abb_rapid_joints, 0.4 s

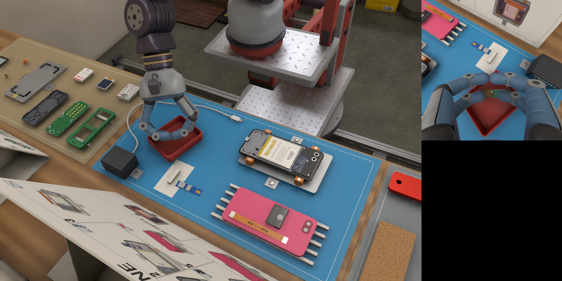R joints 7 16 138 92 23 -39, 787 43 844, 46 33 -82, 58 -82 -1, 0, tips 18 -11 128, 18 5 127, -18 18 131, -18 -21 131. Torso joints 294. Camera 1123 428 1404, -50 -42 -76, -52 84 -12
MoveAbsJ [6.5,16.4,137.5,92.4,22.6,-38.9], vmax, fine, tool0;
g_MoveTo 0.0;
Set_thumb [18.4,-11.0,128.0];
Set_index [18.4,5.0,126.7];
Set_middle [-18.4,17.5,130.9];
Set_ring [-18.4,-20.6,130.7];
Set_torso [294.3];

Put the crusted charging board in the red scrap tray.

MoveAbsJ [6.7,17.5,137.8,95.1,23.0,-42.5], vmax, fine, tool0;
Set_thumb [18.4,-3.8,123.4];
Set_index [18.4,-4.8,119.4];
Set_middle [-18.4,-1.7,119.7];
Set_ring [-18.4,-1.9,120.4];
